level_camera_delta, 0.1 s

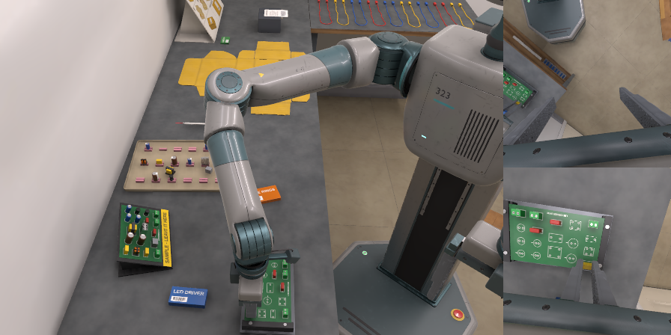R 5 941 528, 0 100 0, -5 0 -100, 17. L 350 630 337, 0 100 0, 73 0 -69, 128. Base. Camera 992, 0 68 73, 100 -1 0

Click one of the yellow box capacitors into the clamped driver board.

R500504500500501500483 L500500500 B500500500
